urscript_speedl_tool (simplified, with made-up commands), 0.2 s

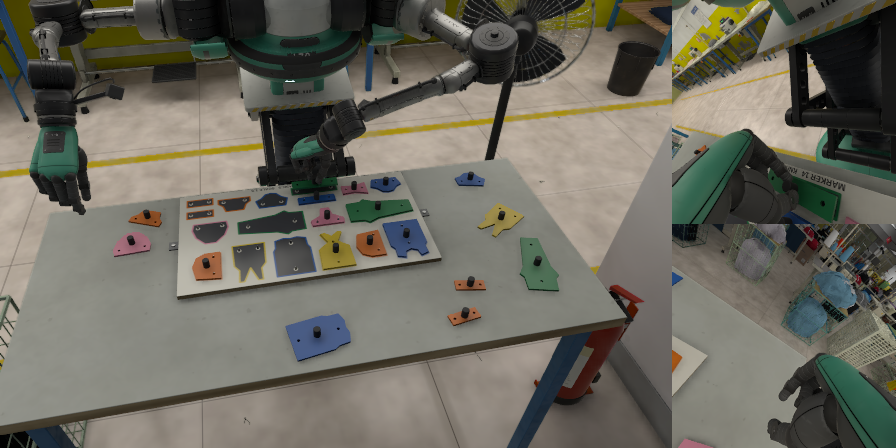R -458 608 723, 0 100 0, 11 0 -99, 13, tips 15 27 125, 15 66 125, 7 44 74, -10 40 66, -21 39 60. L -52 745 978, 1 100 0, 84 0 -54, 3, tips 15 -33 124, 16 -56 126, 6 -45 63, -10 -43 56, -22 -41 51. Base. Camera 783, 0 68 74, 100 0 0

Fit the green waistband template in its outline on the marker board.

right: speedl(in_tool([0.000, 0.000, 0.000, 0.00, 0.00, 0.00]), a=5)
right: rq_move(222)
right: set_thumb([0.000, 0.000, 0.000])
right: set_index([0.000, 0.000, 0.000])
right: set_middle([0.000, 0.000, 0.000])
right: set_ring([0.000, 0.000, 0.000])
right: set_little([0.000, 0.000, 0.000])
left: speedl(in_tool([0.001, -0.001, 0.005, 0.00, 0.00, 0.00]), a=5)
left: rq_move(255)
left: set_thumb([0.005, -0.002, 0.000])
left: set_index([0.000, 0.000, 0.000])
left: set_middle([0.000, 0.000, 0.000])
left: set_ring([0.000, 0.000, 0.000])
left: set_little([0.000, 0.000, 0.000])
set_base([0.000, 0.000, 0.00])
